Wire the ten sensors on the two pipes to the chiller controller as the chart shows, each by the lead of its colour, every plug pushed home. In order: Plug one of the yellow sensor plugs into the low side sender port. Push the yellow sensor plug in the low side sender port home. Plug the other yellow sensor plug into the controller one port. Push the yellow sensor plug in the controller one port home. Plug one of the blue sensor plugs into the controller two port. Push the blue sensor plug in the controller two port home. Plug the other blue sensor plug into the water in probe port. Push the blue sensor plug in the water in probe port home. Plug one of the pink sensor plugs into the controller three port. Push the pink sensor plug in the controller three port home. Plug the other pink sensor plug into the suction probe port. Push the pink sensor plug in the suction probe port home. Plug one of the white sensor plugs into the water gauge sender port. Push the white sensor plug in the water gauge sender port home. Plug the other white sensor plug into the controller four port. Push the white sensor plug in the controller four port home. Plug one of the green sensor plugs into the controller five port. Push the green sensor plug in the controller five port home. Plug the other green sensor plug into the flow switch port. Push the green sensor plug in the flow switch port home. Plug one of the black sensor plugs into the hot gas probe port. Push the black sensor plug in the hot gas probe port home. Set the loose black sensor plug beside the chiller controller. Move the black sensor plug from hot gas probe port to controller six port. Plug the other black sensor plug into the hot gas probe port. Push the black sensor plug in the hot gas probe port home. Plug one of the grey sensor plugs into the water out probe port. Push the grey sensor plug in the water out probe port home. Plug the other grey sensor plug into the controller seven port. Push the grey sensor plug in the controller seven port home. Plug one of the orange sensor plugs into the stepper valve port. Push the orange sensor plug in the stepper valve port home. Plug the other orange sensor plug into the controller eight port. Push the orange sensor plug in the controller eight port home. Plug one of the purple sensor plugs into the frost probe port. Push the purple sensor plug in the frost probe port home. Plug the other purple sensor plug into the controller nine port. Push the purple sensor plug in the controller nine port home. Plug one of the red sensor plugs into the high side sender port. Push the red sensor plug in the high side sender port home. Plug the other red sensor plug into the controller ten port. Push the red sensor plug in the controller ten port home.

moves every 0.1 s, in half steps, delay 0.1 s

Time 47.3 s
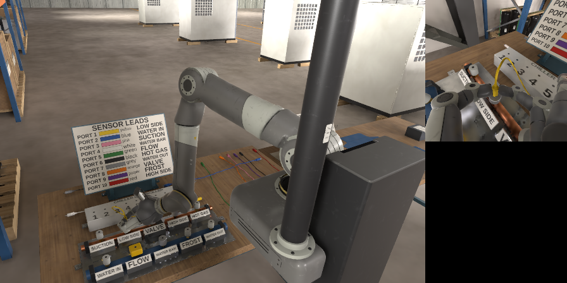C527 R421703473418553519522500597008t500482657i530621660m500513659r470621659e491569472

Rt500516491i500492506m500476484r500492506
R502504500i500492506m500475484r500492506
R502508500i500492505r500492505
R504514499i500492505r500492505
R504518499i500492505r500492505
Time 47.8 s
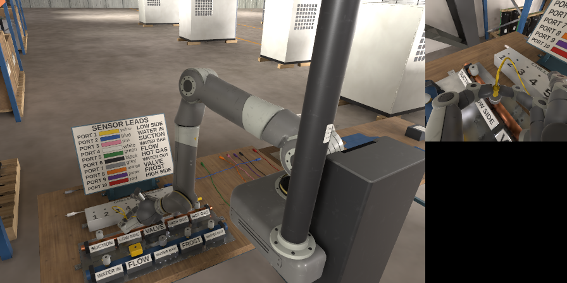C527 R421703473417553519522499598007t500483657i530609669m500513659r470609668e491569472

R502522500i500492505r500492505
R502522500i500492505r500492505
Ri500494503r500493504
hold
hold
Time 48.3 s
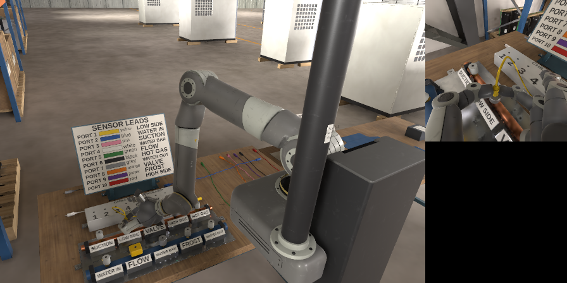C527 R421705473417553519522499598006t500484656i530598675m500513659r470598675e490571473

R502508500i500498501
R502502500
R502498500
R502496500
hold
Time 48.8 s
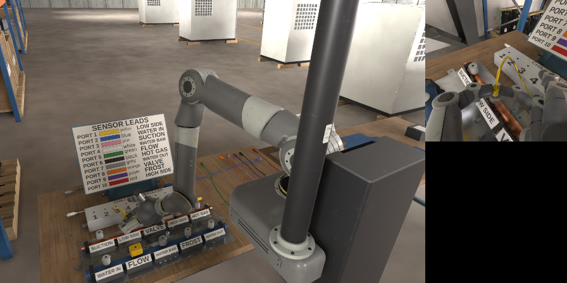C527 R421704473418553519522500597007t500483657i530596676m500513659r470597676e491570473

hold
hold
hold
R502496500
R502494500
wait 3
Rt500508496m500486493
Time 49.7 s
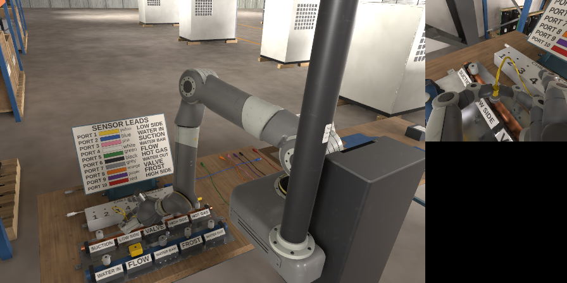C527 R421704473418553519522500597007t500483657i530596676m500513660r470597676e491570473

Rt500500499m500499500
Rt500499500m500501500
Rt500497499m500502499
Rt500497499m500503499
Rt500492501i500508496m500508499r500508496
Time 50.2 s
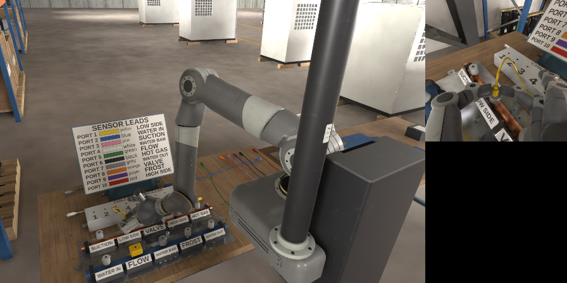C527 R421703473417553519522500598011t500481658i530596676m500516661r470597676e491570473

Rt500493501i500517490m500508500r500516491
Rt500496501i500517490m500506500r500520487
Ri500516489m500502500r500516488
Ri500514489r500510492
R504498501i500511491r500508493
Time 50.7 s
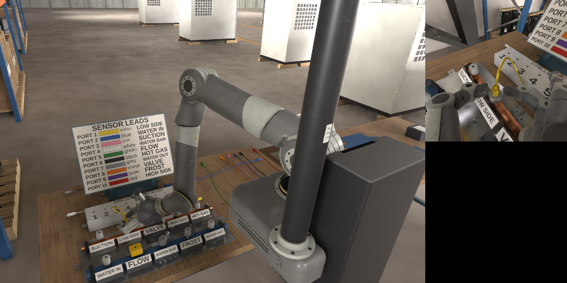C527 R421703473418553519522500597026t500475658i530613666m500523660r470614666e491569473

R508494499r500508493e497492494
R514482498r500505496
R519466495r500506494
R526446496i500501499r500505496
R528428497500500498500r500504497
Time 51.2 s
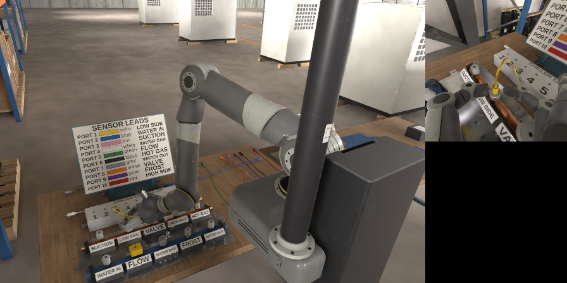C527 R424699472418553519522500597026t500475658i530624658m500523660r470621660e492565472

R527420502498498490500e528400473
R524418508497498482500e531384454
R528428520496498476500e540384451
R534444533495498468500r500501499
R540458544492498465500
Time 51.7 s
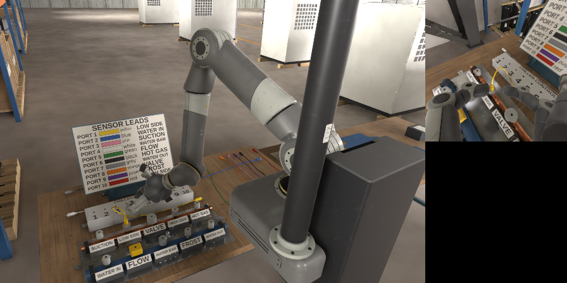C527 R432679474424563517521499598026t500475658i530624657m500523660r470624658e501538464

R545470551494496463500
R546482553494494465500
R546490553494496466500
R544494553497496468500
R542496554497494470500
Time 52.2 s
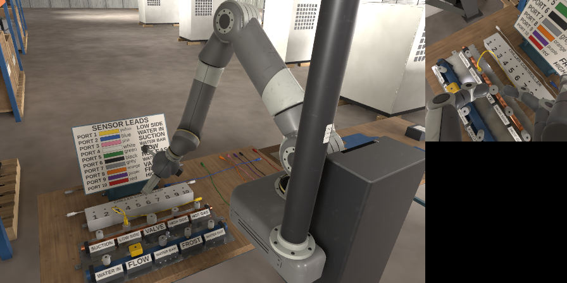C527 R446672488450586511518498598026t500475658i530625657m500523660r470623658e520522466

R541498552498492474500
R544500553498492476500
R551504558498488474500e556530553
R558508569499484470500e544534545
R565516574499480472500
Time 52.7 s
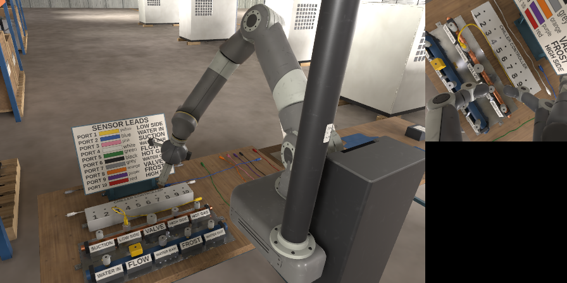C527 R460672503473596506507496600026t500475658i530625657m500523660r470623658e538529481

R568524576500478474500
R565532574502474477500
R560542569505470483500
R557554561506468487500
R552564556506468489500
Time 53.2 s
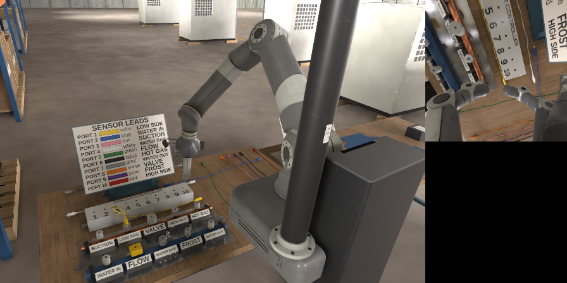C527 R476679522491600503485495599026t500475658i530625657m500523660r470623658e543538489

R545576549505468491500
R535580539505468495500e508564533
R527574530506472497500
R522562523504480499500
R513544514502488500500
